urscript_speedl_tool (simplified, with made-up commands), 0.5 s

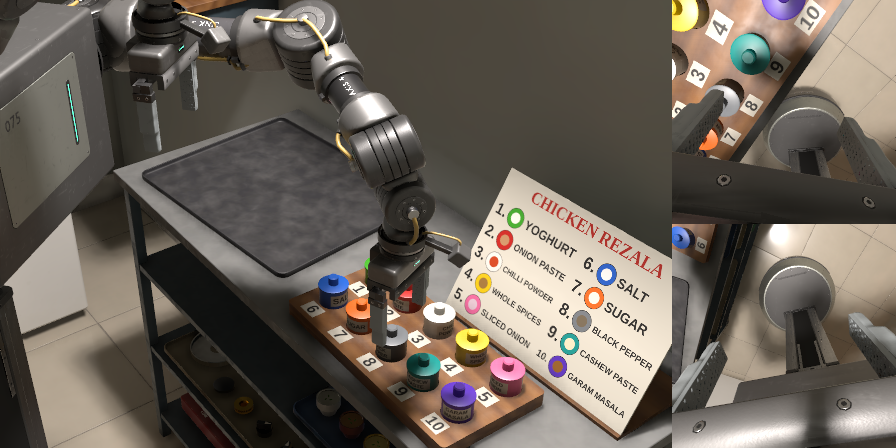R -221 612 1163, 0 100 0, -28 0 -96, 110. L 90 921 1133, 0 100 0, -56 0 -83, 103. Base. Camera 1110, 0 56 83, 100 0 0

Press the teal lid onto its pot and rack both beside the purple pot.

right: speedl(in_tool([0.000, 0.000, 0.000, 0.00, 0.00, 0.00]), a=5)
right: rq_move(0)
left: speedl(in_tool([-0.007, 0.015, -0.005, 0.00, 0.00, 0.00]), a=5)
left: rq_move(0)
set_base([0.000, 0.000, 0.000])
